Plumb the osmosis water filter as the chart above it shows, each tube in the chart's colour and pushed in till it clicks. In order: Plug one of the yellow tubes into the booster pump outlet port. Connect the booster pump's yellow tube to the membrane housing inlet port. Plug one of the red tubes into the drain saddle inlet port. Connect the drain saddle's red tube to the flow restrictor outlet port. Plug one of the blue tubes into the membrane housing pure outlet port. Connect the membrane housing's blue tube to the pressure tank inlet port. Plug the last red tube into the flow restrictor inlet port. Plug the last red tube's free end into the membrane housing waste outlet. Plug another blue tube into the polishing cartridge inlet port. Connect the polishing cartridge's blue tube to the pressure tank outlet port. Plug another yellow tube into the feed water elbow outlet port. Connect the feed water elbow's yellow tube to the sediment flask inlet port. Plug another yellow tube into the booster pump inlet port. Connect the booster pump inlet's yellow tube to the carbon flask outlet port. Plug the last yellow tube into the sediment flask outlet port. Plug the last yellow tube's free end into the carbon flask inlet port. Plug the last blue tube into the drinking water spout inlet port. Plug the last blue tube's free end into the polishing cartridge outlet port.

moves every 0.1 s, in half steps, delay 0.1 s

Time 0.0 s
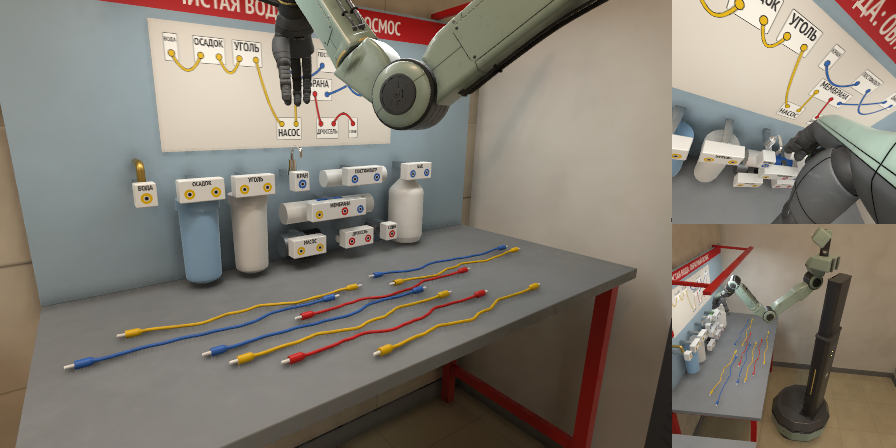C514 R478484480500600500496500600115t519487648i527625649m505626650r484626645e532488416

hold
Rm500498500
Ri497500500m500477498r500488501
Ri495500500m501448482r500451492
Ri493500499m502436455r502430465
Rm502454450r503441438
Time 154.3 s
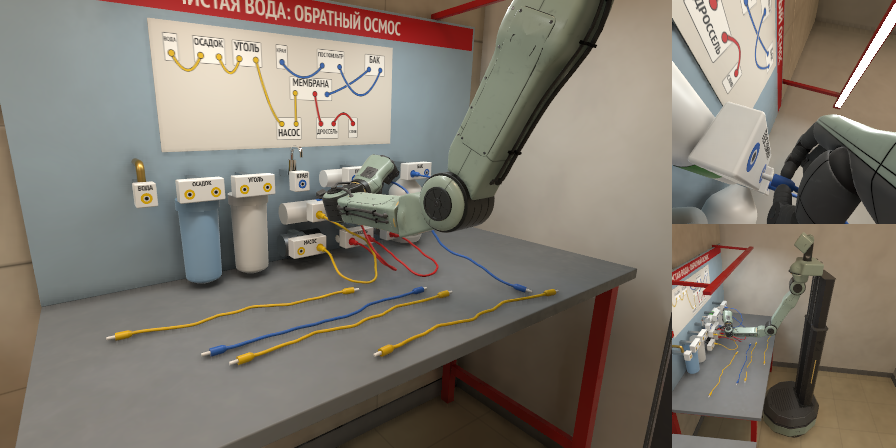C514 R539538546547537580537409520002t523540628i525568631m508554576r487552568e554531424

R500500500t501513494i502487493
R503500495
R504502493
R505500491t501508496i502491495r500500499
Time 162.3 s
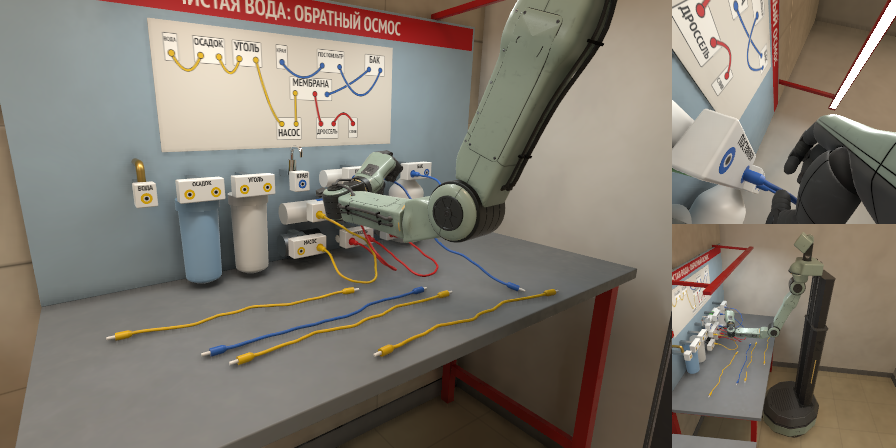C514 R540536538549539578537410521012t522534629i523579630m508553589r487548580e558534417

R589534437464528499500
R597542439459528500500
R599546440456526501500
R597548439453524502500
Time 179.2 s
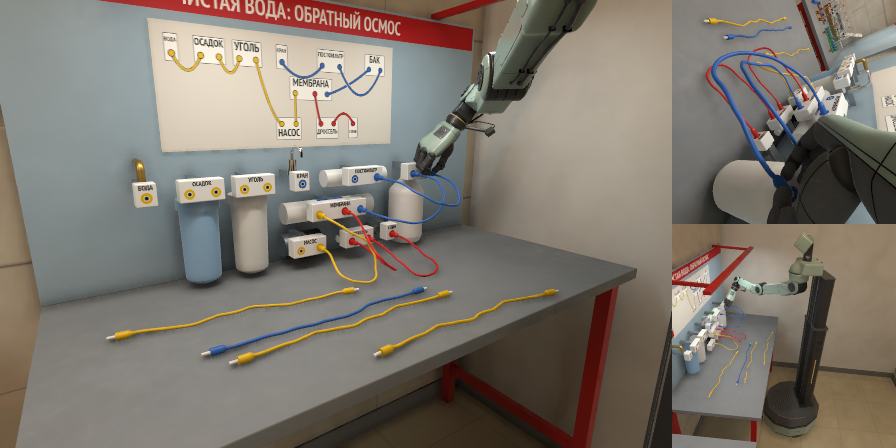C514 R578538576488587548417517447002t522539629i524567632m508553589r487548579e594474484

R502510501t503526485i505477483m500500496
R499510502t504528484i506475482m500500496r500500496
R496510507m500500496r500500497
R493510512m500500496r500500497
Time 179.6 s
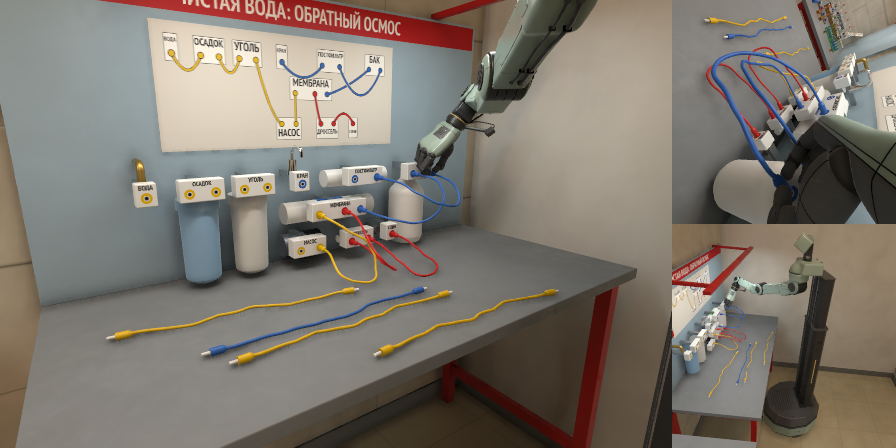C514 R578538576488587548417518447002t522540628i525568631m508553584r487548575e594474484

R491510516m500500496r500501497e496432520
Re497426521
R493508512m500500497r500501497
Re498480504
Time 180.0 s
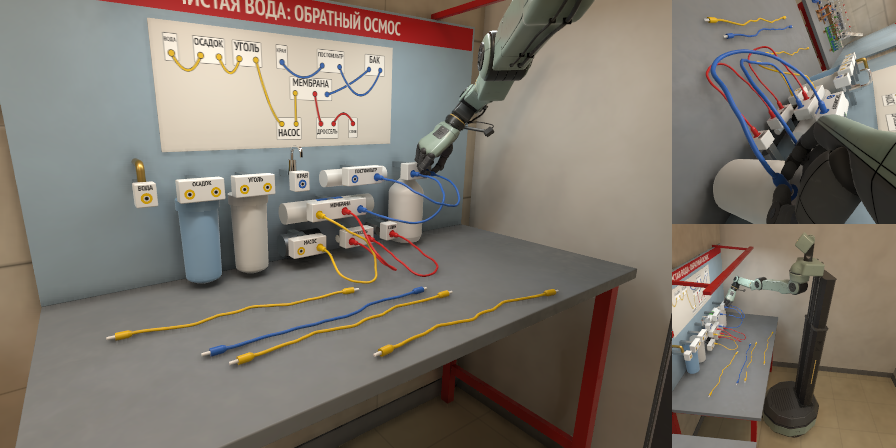C514 R577538577488587548417518447002t524540629i525568631m508553579r487549571e594462488

Rm500501497r500501498
hold
Rt501525486i505477484r500501499
R494506506t500512495i502489494m500500501
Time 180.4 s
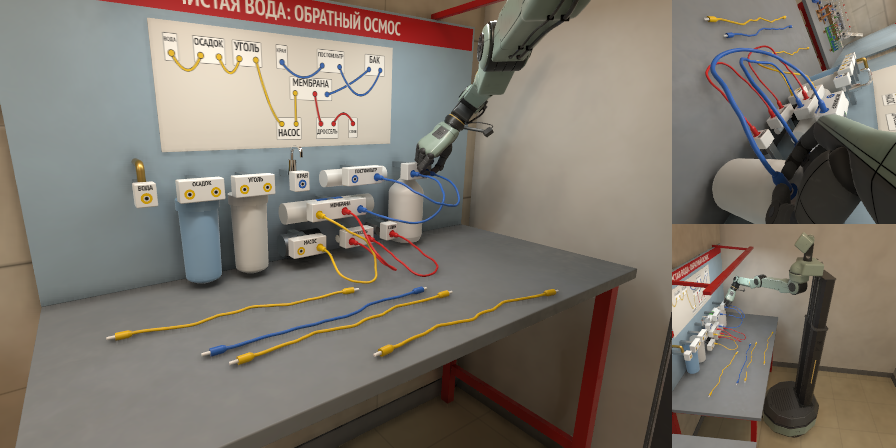C514 R577538577488587548417518447002t525540629i524568631m508554576r487550569e594458489

R493504508t500499500i500499500m500499501r500499501
Ri500501500r500499501
hold
Rt500499500i500501500
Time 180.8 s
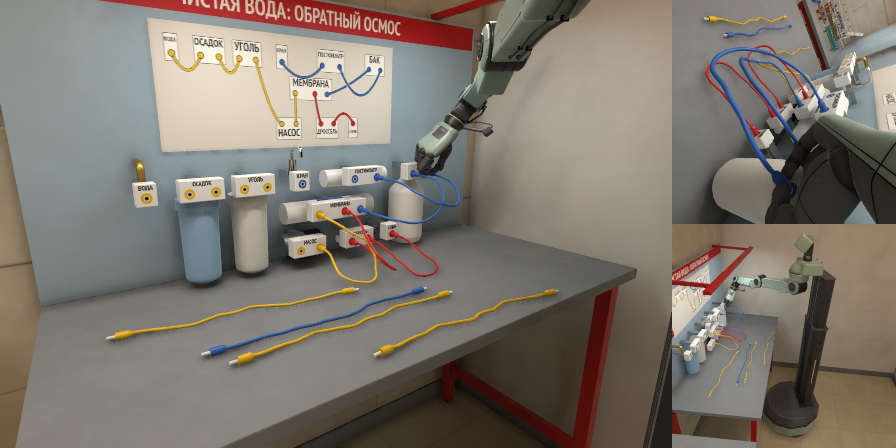C514 R577538578488587548417518447002t525539628i524569631m508553577r487550569e594459489

Rt500498500i500502500
Rt499495500i499507500m500500503r500500502
Rt499495500i499509500m501497505r500499506
R494508503t498500500i499505500m500500509r500499512e495514497
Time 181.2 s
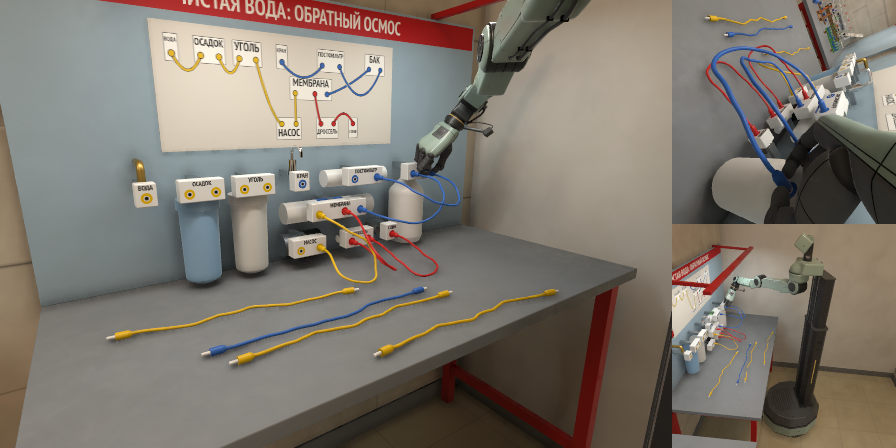C514 R577538578487587548418518446008t524535628i524572630m508552579r487549572e595459489

Rt498505500i499501500m500501511r500499509e495516497
Ri500501500m500502508r500500505
Rt499504500
R489510503t500503500
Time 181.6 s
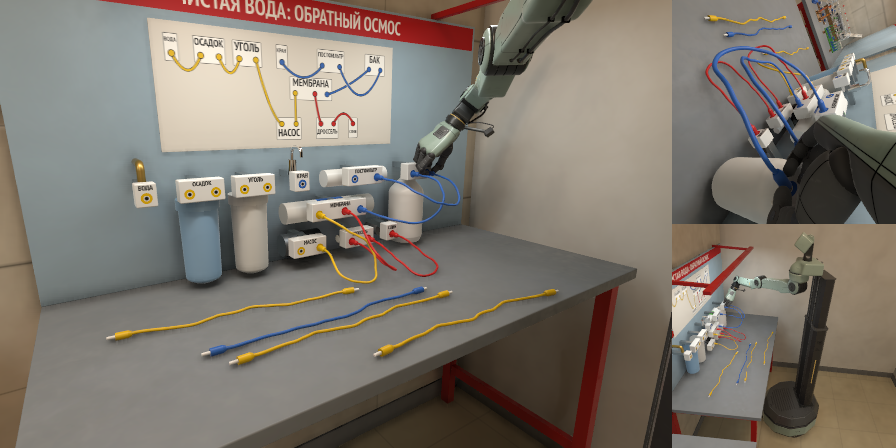C514 R577538578487587548417517446005t522539629i524574630m508552588r487548579e595460488

hold
R491510504t500503500
Rt500503500
Rt500499500i500500501
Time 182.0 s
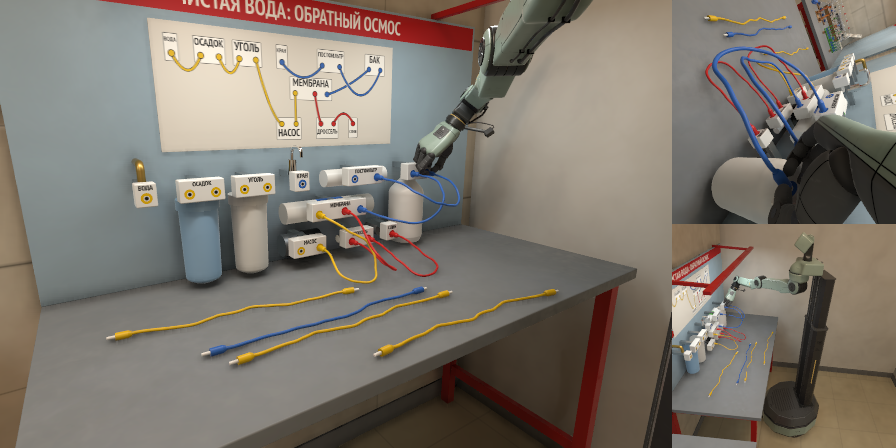C514 R577538578487587548417517446002t522542629i524574630m508552589r487548579e595461488

Rt501505497i501494498m500501499r499501499
R489510503t502514492i503485493m500500497r499500497
Rt503523486i504478487m500500496r500500496
Rt503525485i504479487m501500496
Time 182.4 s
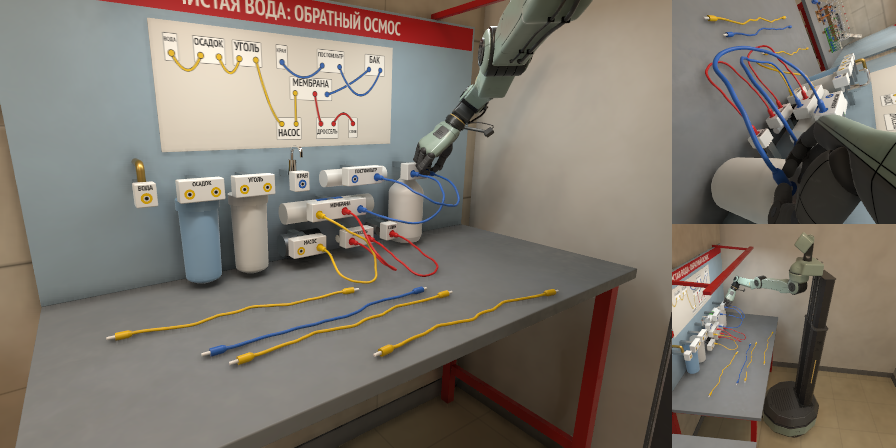C514 R577538578487587548417517446001t523542628i525571629m507552587r487548577e595461488

R491508504t503527483i504478486m501500496r500500496e492512498
R488506505m501500496e490526492
Rm500500496r500500497
R485506506m500500496r500501497
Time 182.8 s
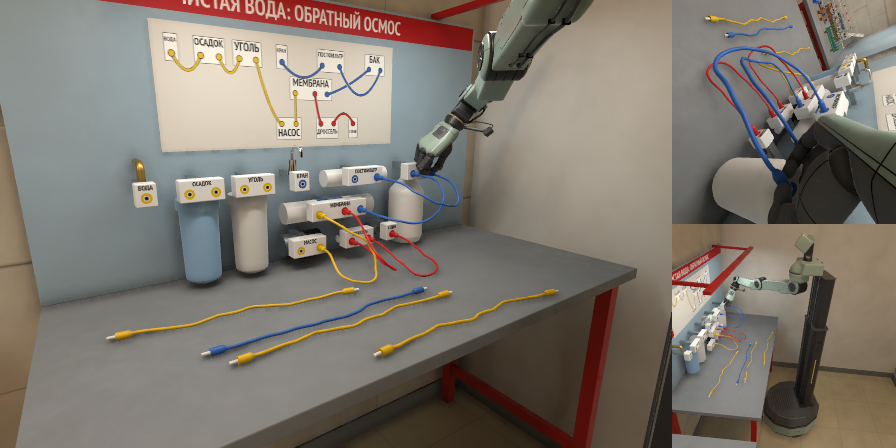C514 R577538578488587548418518446001t523542629i524571629m508553582r487548573e594463488

Re494486503
R487506507m501500497r500501497
Rm501500497
Rm500501497r500501498
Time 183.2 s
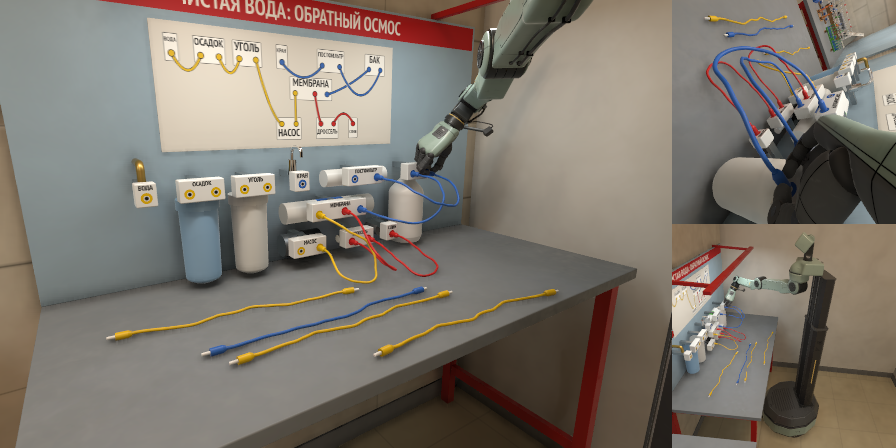C514 R577538578488587548418518447001t523542629i524570629m508553579r487549570e594462488

Rt503526484i505479487
R487504507t501513494i502489495m500500499
Rt499500500i500499500m500499502r500499501
R487504507t499499500i500501500
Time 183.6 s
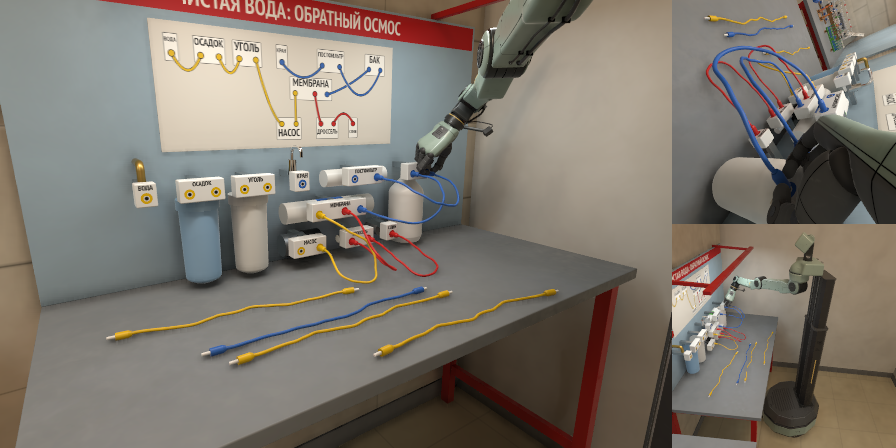C514 R577538578488587548418518446001t524541630i524570629m508553577r487550568e594462488

hold
Rt500499500i500502500
Rt500498500i500503501
Rt500497500i499504501m501501501
Rt499502499i500499502m500500512r500499511
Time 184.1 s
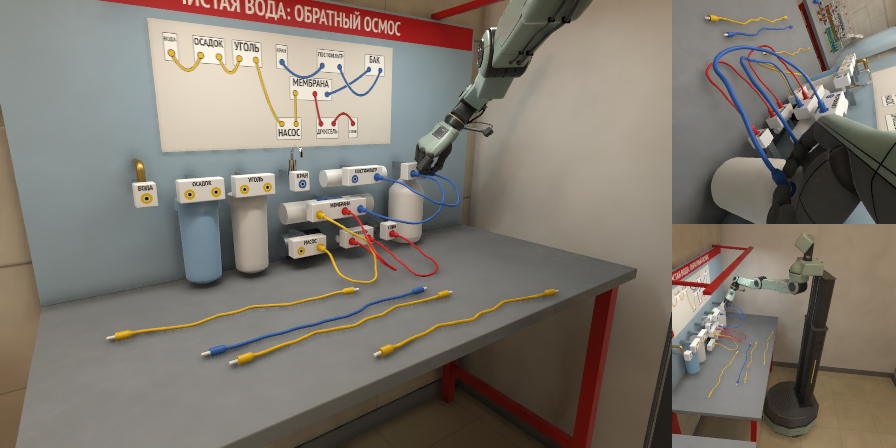C514 R577538578487587548418518446003t523539629i525571629m507553577r487549569e594462488

Rt499502499i500498502
Ri500497501r500500508
Ri500500499
Rt501511495i501491495m501501500r500501499
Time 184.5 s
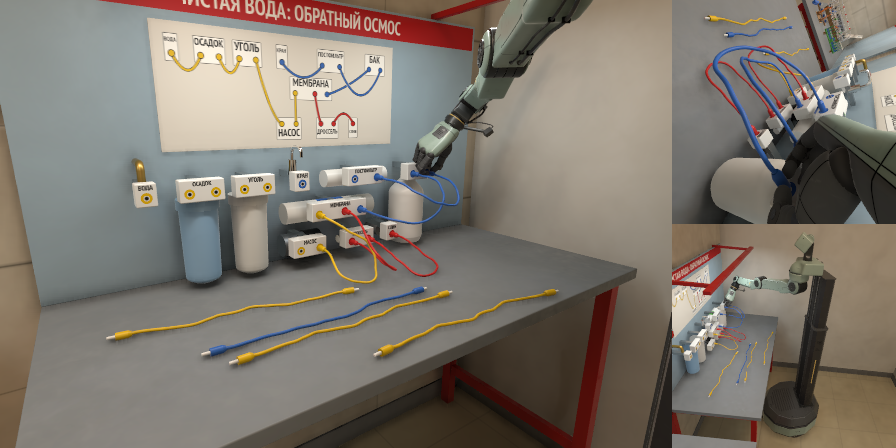C514 R577538578487587548418517446001t522540629i524570631m507551587r487548579e594462488

Rt503521489i504483489m501501498r500500497
Rt504527484i505477485m501500496r500500496
Rm501500496
R489502508t504529482m501500496r500500497e491510500
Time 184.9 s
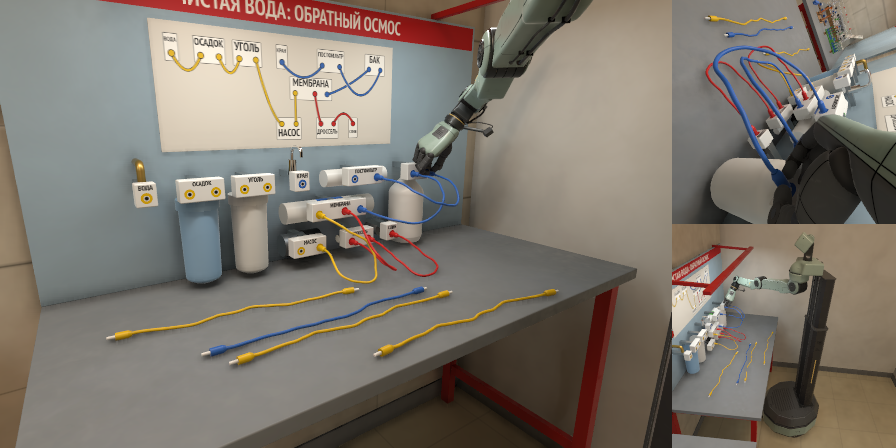C514 R577538578487587548418518446001t523540629i524569630m507552585r487548577e594462488

R488500509m501500496r500500497e489520494
R488498509r500500497e492504498
R485498510i505478485m501500496r500501497e493474505
Rr500501497e492464510
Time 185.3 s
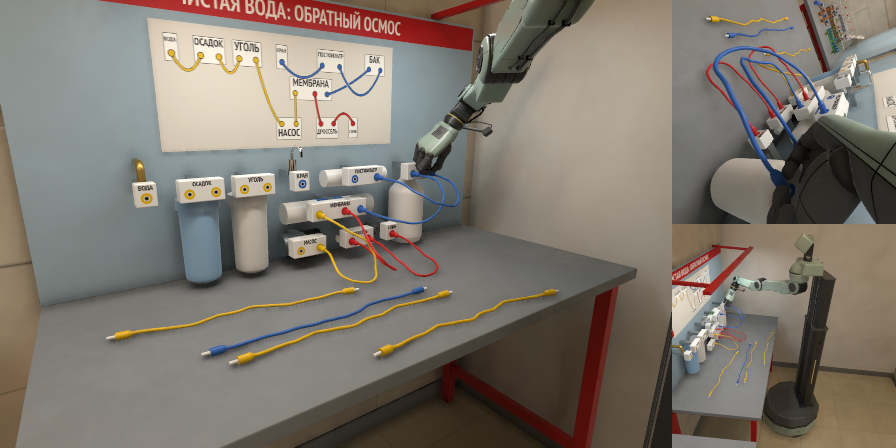C514 R576538578487587548418518445001t523540630i525568629m507553582r487548572e594463488

hold
Rm501500497r500501497
hold
hold
